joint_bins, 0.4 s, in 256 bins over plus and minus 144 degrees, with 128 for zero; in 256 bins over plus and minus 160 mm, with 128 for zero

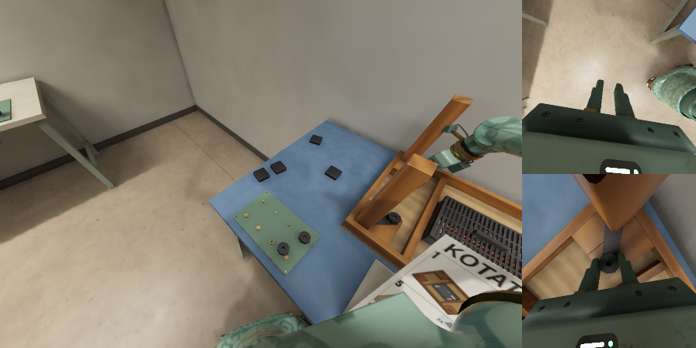R joints 79 83 -90 57 130 -66 -19, 443 -698 69, 27 2 -96, 5 -100 -1, 33. L joints 120 60 -82 92 137 -130 35, 555 382 358, 21 5 -98, -67 -72 -18, 21. Torso joints 218. Base. Head -15 50. Camera 195 -20 547, 62 -17 -77, -26 -97 0

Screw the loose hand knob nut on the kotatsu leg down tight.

129 129 128 135 112 129 176 0 128 128 128 128 128 128 128 48 128 128 128 128 128 128
